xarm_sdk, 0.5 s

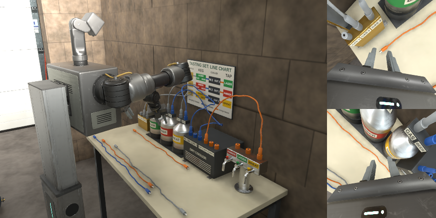R 532 7 215, 46 9 -88, 68 -67 29, 33. L 603 441 132, 43 -19 -88, -81 -51 -29, 30. Base. Camera -467 -1131 785, 63 71 -30, 74 -67 -2
right.set_servo_cartesian([531.9, 7.0, 215.0, 161.8, -22.0, 52.4])
right.set_gripper_position(258)
left.set_servo_cartesian([603.2, 440.5, 132.2, -161.9, -22.1, -64.7])
left.set_gripper_position(233)
base.move(0.0, 0.0, 0.0)

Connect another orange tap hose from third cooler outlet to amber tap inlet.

right.set_servo_cartesian([519.5, -62.9, 168.6, 163.6, -3.5, 64.1])
left.set_servo_cartesian([603.9, 428.1, 115.3, -163.4, -3.5, -77.2])
base.move(-0.1, 0.0, 0.0)
